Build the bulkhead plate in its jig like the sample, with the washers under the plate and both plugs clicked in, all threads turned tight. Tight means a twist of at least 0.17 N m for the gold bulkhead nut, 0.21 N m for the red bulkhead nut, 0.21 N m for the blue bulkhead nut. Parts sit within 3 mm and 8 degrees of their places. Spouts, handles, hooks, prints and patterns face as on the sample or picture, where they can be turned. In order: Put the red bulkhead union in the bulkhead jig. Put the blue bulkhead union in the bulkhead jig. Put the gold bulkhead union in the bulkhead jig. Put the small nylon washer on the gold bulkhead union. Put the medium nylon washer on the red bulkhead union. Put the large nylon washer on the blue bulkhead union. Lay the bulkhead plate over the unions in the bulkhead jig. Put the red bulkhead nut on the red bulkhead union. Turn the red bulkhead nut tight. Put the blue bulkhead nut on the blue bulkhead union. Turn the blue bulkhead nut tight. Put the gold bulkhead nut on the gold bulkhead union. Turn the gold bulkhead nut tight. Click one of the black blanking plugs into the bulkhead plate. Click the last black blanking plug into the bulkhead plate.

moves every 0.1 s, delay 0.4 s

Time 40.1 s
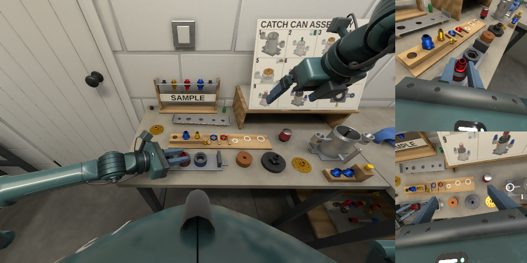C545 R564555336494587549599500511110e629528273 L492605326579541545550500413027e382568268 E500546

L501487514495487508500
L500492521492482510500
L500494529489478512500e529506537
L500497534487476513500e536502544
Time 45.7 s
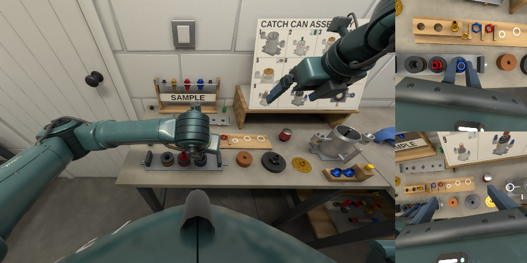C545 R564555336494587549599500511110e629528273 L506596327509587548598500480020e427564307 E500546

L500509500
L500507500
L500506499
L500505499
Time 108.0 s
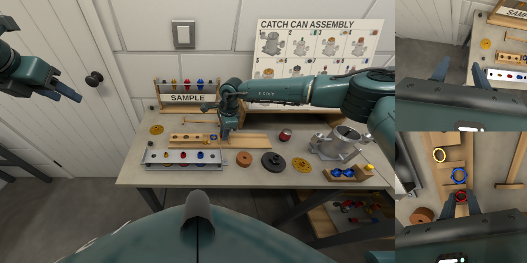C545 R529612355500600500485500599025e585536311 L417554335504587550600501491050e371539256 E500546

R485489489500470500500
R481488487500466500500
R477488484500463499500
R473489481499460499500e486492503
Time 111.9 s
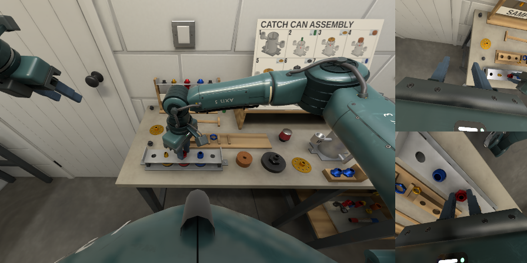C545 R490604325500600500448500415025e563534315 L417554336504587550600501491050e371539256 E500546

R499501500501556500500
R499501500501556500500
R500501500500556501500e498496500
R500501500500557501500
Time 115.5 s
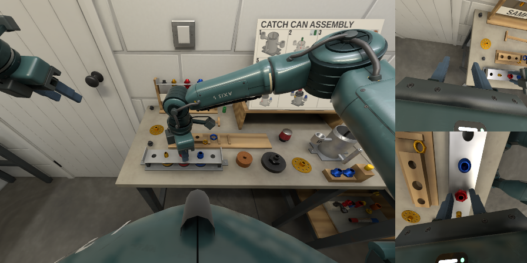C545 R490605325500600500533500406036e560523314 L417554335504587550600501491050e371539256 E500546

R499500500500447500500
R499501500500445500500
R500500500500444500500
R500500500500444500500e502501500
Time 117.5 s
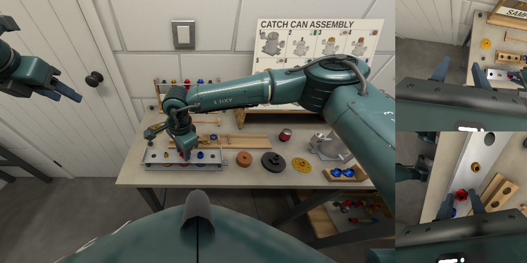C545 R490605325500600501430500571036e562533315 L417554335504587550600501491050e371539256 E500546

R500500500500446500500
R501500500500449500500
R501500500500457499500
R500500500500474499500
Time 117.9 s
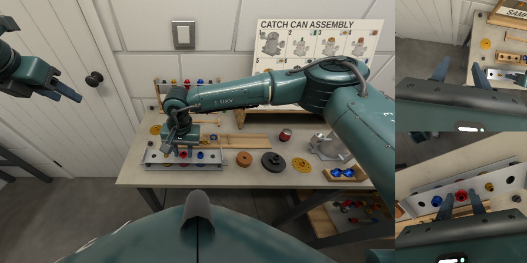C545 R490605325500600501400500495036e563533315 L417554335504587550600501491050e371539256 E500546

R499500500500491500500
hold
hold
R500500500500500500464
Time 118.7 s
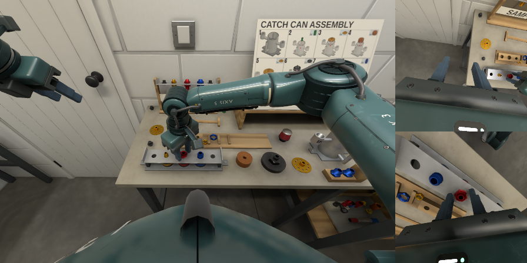C545 R490605325500600501435500424035e563534315 L417554335504587550600501491050e371539256 E500546

R500500500500518500500
R500500500500535500500
R500500500500546501500
R500500500500553501500e499496500
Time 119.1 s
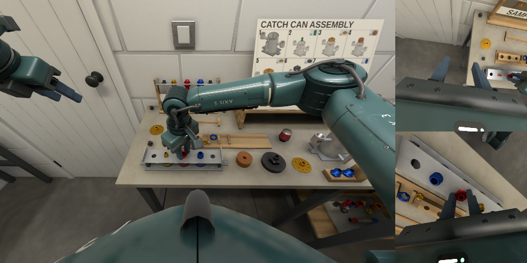C545 R490605325500600501435500424025e563534315 L417554335504587550600501491050e371539256 E500546

R500500500500555500500
R500500500500555500500
R500500500500556501500
R500500500500556501500
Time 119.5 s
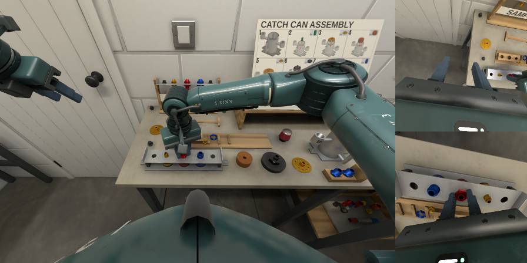C545 R490605325500600501405500470025e563534315 L417554335504587550600501491050e371539256 E500546

R500500500500556500500e498496500
R500500500500556500500 Le500502500
R501500500500556500500
R501500499500556501500e500494499
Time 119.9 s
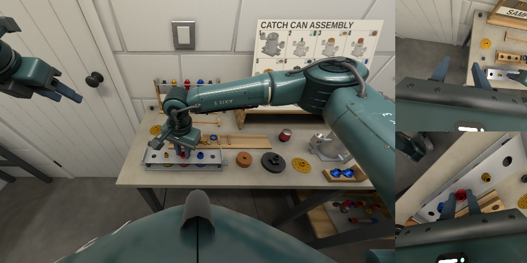C545 R490605325500600501413499550025e563533315 L417554335504587550600501491050e371539256 E500546

R501500499500556500500
R501500499499556500500
R501500499499556500500
R501500499500556500500
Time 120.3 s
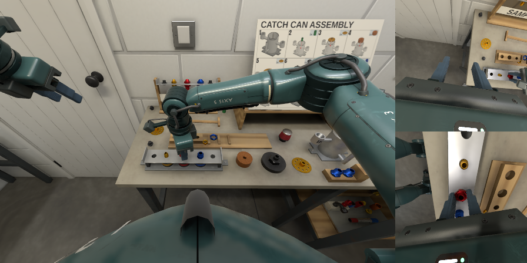C545 R490605325500600501479499598025e562532315 L417554335504587550600501491050e371539256 E500546

R500500499500556500500
R500500499499555500500
R500500499499556500500
R500500499500556500500
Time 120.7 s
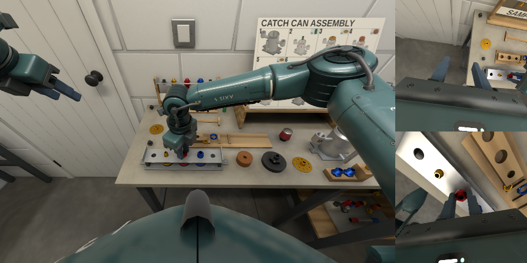C545 R490604325499600501567500574025e562528314 L417553335504587550600501491050e371539256 E500546

R500500499500556500500
R500500499499556500500e498492499
R500500499499556501500
R500500499500555500500
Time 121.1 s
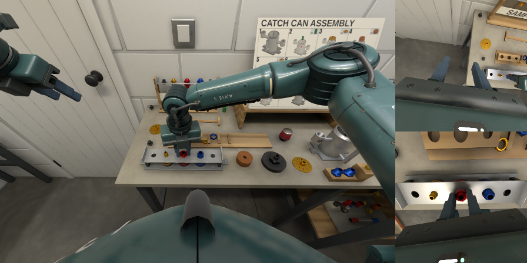C545 R490604325500600501599500511025e562527314 L417553335504587550600501491050e371539256 E500546

R500500499500550500500
R500500499500543500500
R500500499499526500500
hold
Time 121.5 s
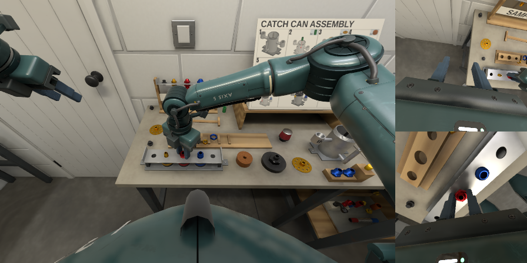C545 R490605325500600501575501434025e561525314 L417554335504587550600501491050e371539256 E500546

R500500499500501500500
hold
hold
R500500499499500500511
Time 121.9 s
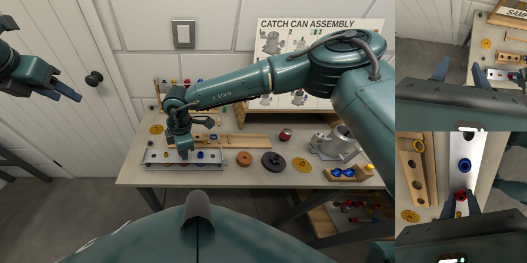C545 R490605325500600500533500406025e560523314 L417554335504587550600501491050e371539256 E500546

hold
hold
hold
R500500501500496500500
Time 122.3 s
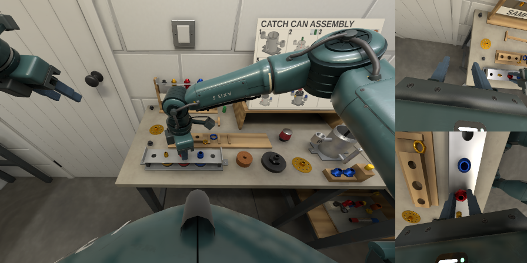C545 R490605325500600501533501405025e560523314 L417554335504587550600501491050e371539256 E500546

R500500501500482500500
R500500500500466500500
R500500500500453500500
R500500500500446500500
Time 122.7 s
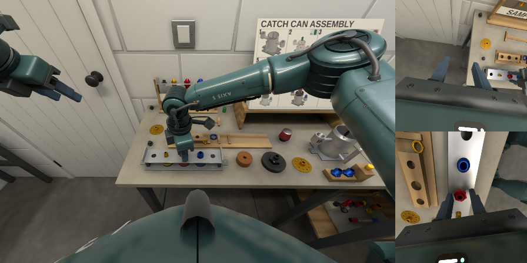C545 R490605325500600500533500406036e560523314 L417554335504587550600501491050e371539256 E500546

R500500500500445500500
R500500500501444500500
R500500500501444500500
R500500500500444499500
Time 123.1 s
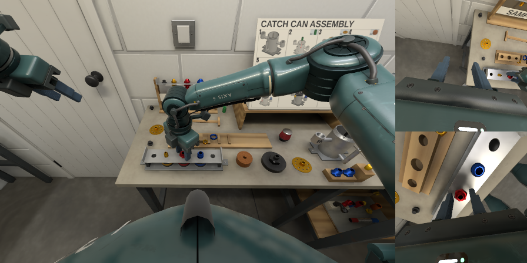C545 R490605325500600500578500437036e560525314 L417554335504587550600501491050e371539256 E500546

R500500500500444499500e501501500
R500500500500444500500
R500500500500444500500
R500500500500444500500
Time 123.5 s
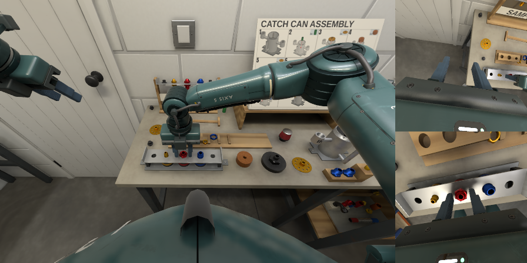C545 R490605325500600501599500515036e562528314 L417554335504587550600501491050e371539256 E500546

R500501500500445499500
R500500500500444499500
R500500500500444500500
R500500500500444500500
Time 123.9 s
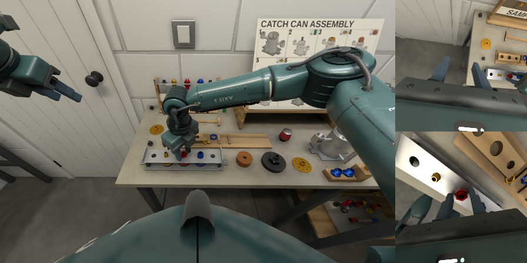C545 R490605325500600500555500583036e562529315 L417554335504587550600501491050e371539256 E500546

R500500500500443500500
R500500500500444500500e501500500
R500500500500444499500
R500500500500444499500
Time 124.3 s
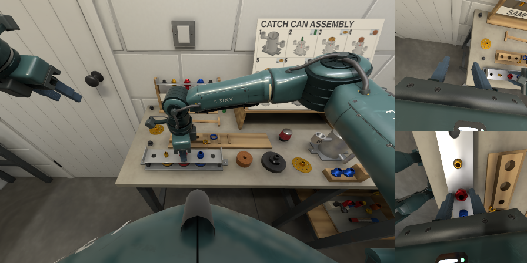C545 R490605325500600501476499597036e563531315 L417554335504587550600501491050e371539256 E500546

R500500500500444500500
R500500500500444500500
R500500500500443500500
R500500500500445499500
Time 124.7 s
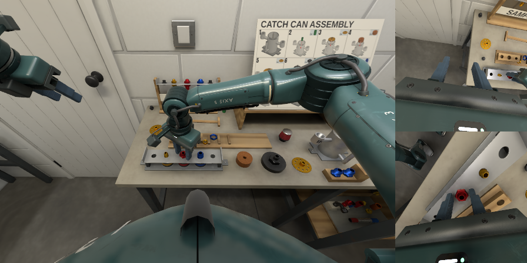C545 R490605325500600500412500547036e563532315 L417554335504587550600501491050e371539256 E500546

R501500500500450499500
R500500500500457500500
R500500500500474500500
hold
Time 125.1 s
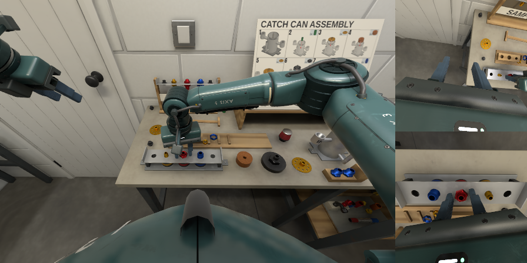C545 R490605325499600500406500466036e563534315 L417554335504587550600501491050e371539256 E500546

R500500500500499500500
hold
R500500500500500500464
hold
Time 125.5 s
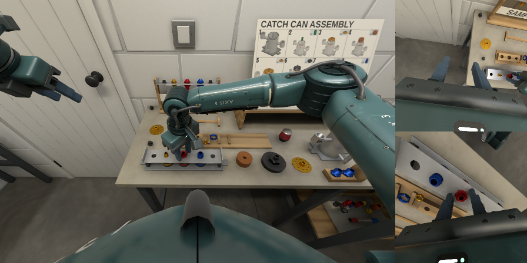C545 R490605325500600500435500424036e563535315 L417554335504587550600501491050e371539256 E500546

hold
hold
R500500500500503500500
R500500500500518500500e498496500
R500500500500535500500
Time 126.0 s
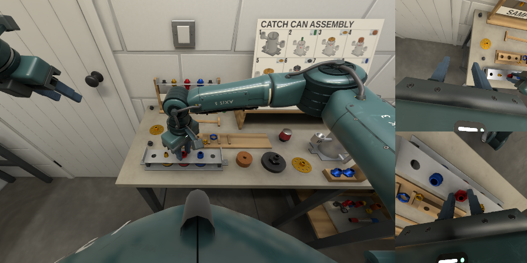C545 R490605325500600500435500424025e563535315 L417554335504587550600501491050e371539256 E500546

R500500500500547500500
R500500500500553501500
R500500500500556501500
R500500501500556500500
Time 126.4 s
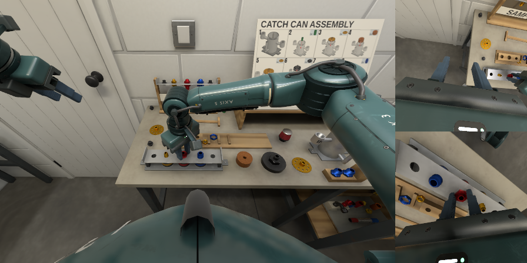C545 R490605325500600500427500432025e563534315 L417554335504587550600501491050e371539256 E500546

R500500501500556500500
R501500501500555500500e498496500
R501500500500556500500
R501500500500557500500
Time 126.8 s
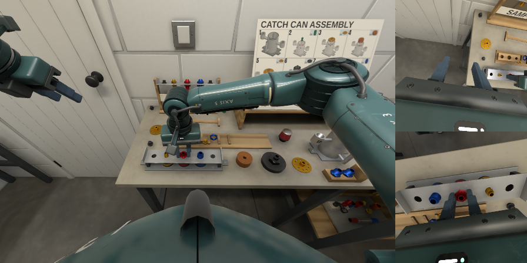C545 R490605325499600500401499511025e563534315 L417554335504587550600501491050e371539256 E500546

R501500500500556500500
R501500500500555500500
R502500500500556499500e499493499
R502500499500557499500
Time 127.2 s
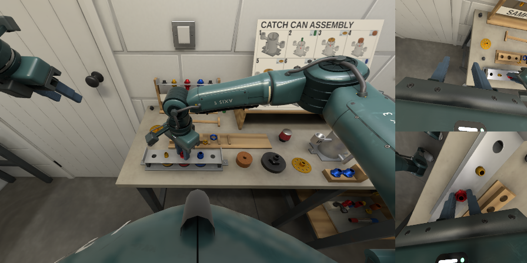C545 R490605325499600500433500574025e563533315 L417554335504587550600501491050e371539256 E500546

R502500499500556499500
R502500499500556500500
R501500499499557500500
R501500499499556500500
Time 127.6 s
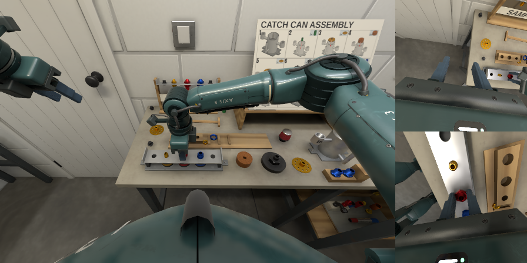C545 R490605325499600500510500599025e562531315 L417554335504587550600501491050e371539256 E500546

R501500498499556499500
R501500498499555500500
R501500498499555500500e498491499
R500500498499556500500
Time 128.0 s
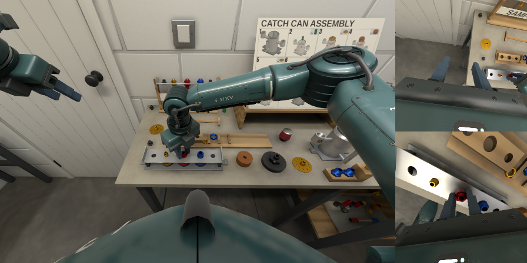C545 R490604325499600501581500559025e562529314 L417553335504587550600501491050e371539256 E500546

R500500498499556500500
R500500498500555500500
R500500498500550500500
R499500499499543500500
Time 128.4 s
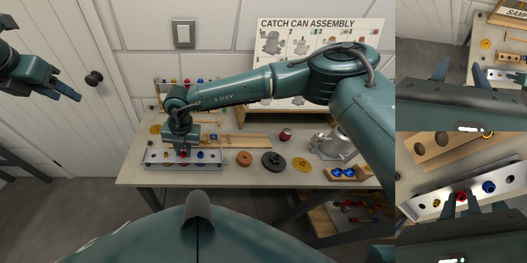C545 R490605325499600501598501480025e562527314 L417554335504587550600501491050e371539256 E500546

R499500499499526500500
hold
hold
hold
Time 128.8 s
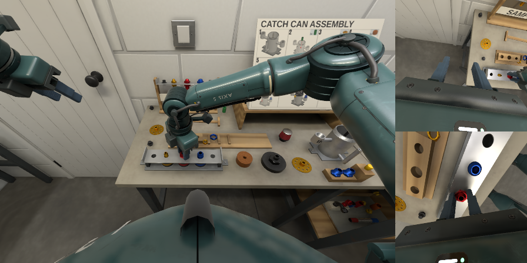C545 R490605325500600501554501416025e560524314 L417554335504587550600501491050e371539256 E500546

R499500499500500501511
hold
hold
hold
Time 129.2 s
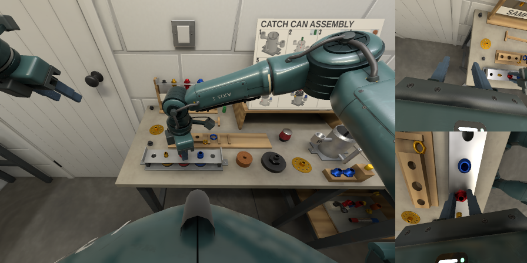C545 R490605325500600501533500406025e560524314 L417554335504587550600501491050e371539256 E500546

R500500500500490500500
R500500500500473499500
R500500500500458499500
R500500500500450500500
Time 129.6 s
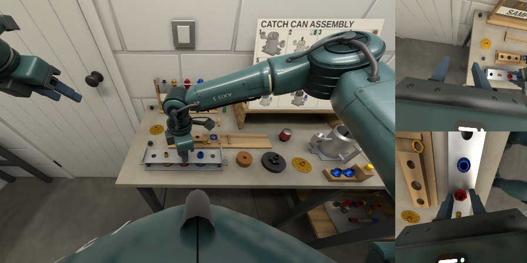C545 R490605325500600501533501405036e560524314 L417554335504587550600501491050e371539256 E500546

R501500500500446500500
R501500500500444500500
R500500500500444500500
R500500500500444499500
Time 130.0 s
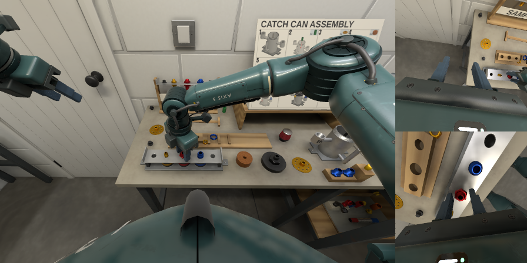C545 R490605325500600500571500430036e560525314 L417554335504587550600501491050e371539256 E500546

R500500501500444499500
R500500500500444500500
R500500500500444500500
R500500500500444500500e501500500
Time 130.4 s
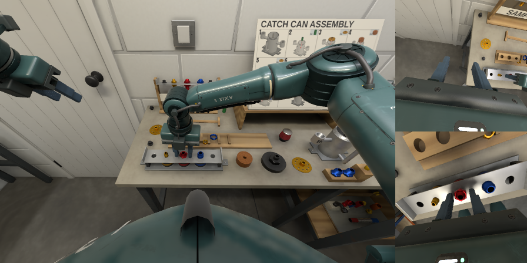C545 R490605325500600500600500505036e562528314 L417554335504587550600501491050e371539256 E500546

R500500500500444500500
R500500500500443500500
R500500500500444500500
R500500500500445500500
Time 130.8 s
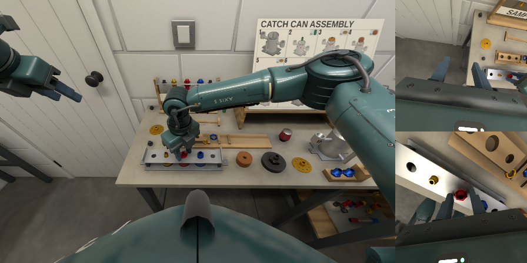C545 R490605325500600500564500577036e562530315 L417554335504587550600501491050e371539256 E500546

R500500500500444500500
R500500500500444500500
R500500500501444500500
R500500500501445500500
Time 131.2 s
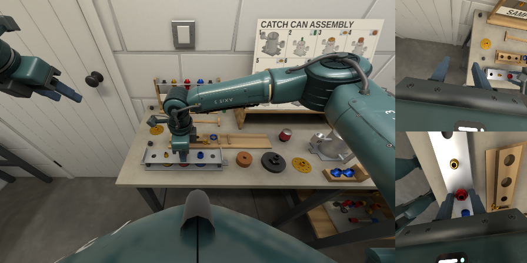C545 R490605325500600500485500599036e562531315 L417554335504587550600501491050e371539256 E500546

R500500500500444499500
R500500500500445499500e499499500
R500501500500444499500
R500500500500444500500
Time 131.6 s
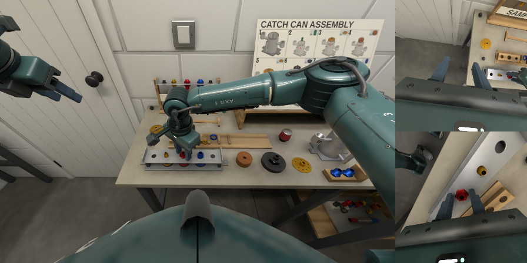C545 R490605325499600501417499555036e563533315 L417554335504587550600501491050e371539256 E500546

R500500500500448500500
R501500500500452499500
R500500500500465499500
R500500500500483500500
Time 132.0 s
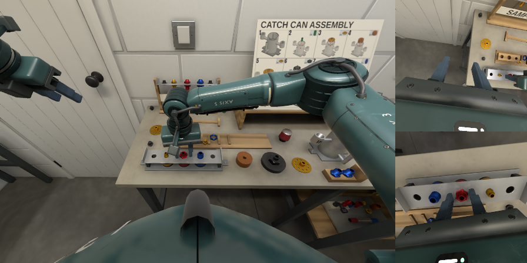C545 R490606325500600501403500475036e563534315 L417554335504587550600501491050e371539256 E500546

hold
hold
hold
R500500500500501500464
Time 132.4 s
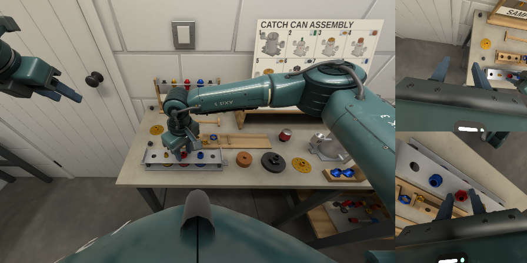C545 R490605325500600500434500425036e563535315 L417554335504587550600501491050e371539256 E500546

hold
hold
hold
R500500501500509500500
R500500501500526500500
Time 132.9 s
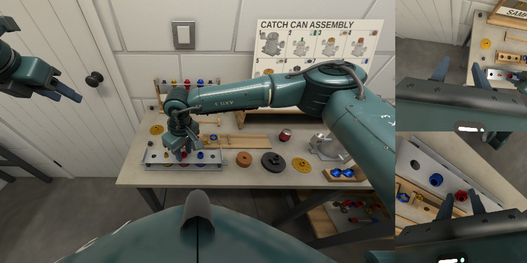C545 R490605325500600500435500424031e563535315 L417554335504587550600501491050e371539256 E500546

R500500501500542500500
R500500501500551500500
R500500501500554500500e498496500
R501500501501556500500
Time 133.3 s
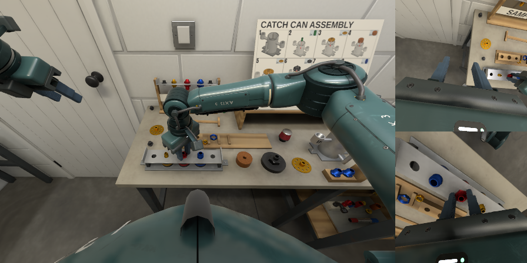C545 R490605325500600500431500428025e563535315 L417554335504587550600501491050e371539256 E500546

R501500501501556500500
R501500501500556500500
R501500501500556500500
R502500501500556500500e498495500
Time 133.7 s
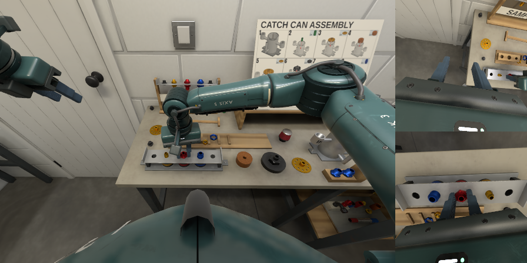C545 R490606325500600500400500490025e563534315 L417554336504587550600501491050e371539256 E500546

R502500501500556500500
R502500501500557499500
R502500500500557499500
R503500500500557499500
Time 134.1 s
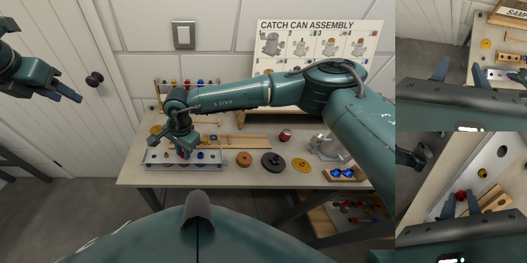C545 R490606325499600500426500567025e563534315 L417554335504587550600501491050e371539256 E500546

R503500500500555499500
R503500499500555499500e499492499
R502500499500556499500
R502500499499556499500
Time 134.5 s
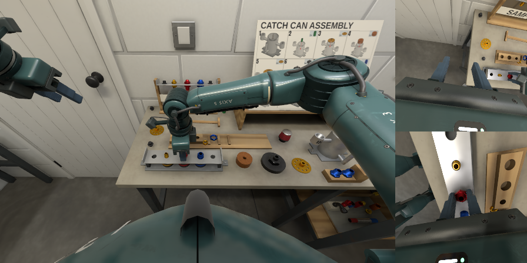C545 R490606325499600500501500600025e563533315 L417555335504587550600501491050e371539256 E500546

R502500498499556499500
R502500498499557500500
R501500498499556500500
R501500498499556500500
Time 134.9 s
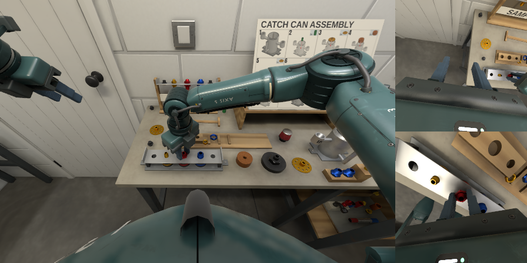C545 R490605325499600501574500567025e562530315 L417554335504587550600501491050e371539256 E500546

R501500498499556499500
R500500498499556500500e496492499
R500500498499553500500
R500500498500547500500
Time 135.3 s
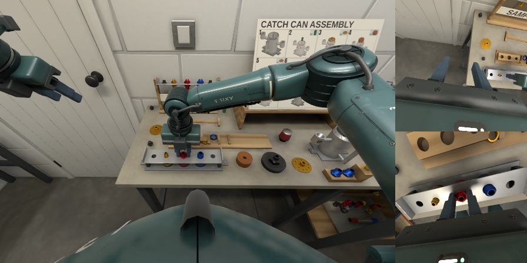C545 R490606325499600501599501489025e562529314 L417554335504587550600501491050e371539256 E500546

R500500499500534500500
R500500499499516500500
hold
hold
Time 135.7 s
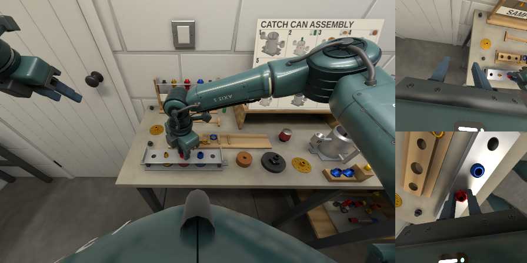C545 R490606325500600501560501420025e561526314 L417554335504587550600501491050e371539256 E500546

R499500499500500500511
hold
hold
hold
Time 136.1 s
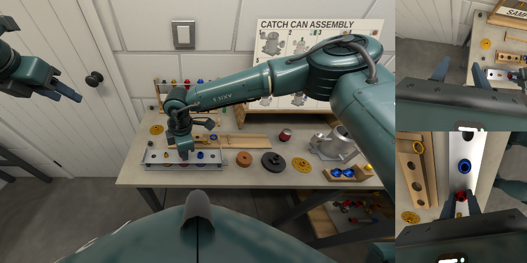C545 R490606325500600500533500405025e560525314 L417554335504587550600501491050e371539256 E500546

R500500500500497500500
R500500500500482500500
R501500500500466500500
R501500501500454500500
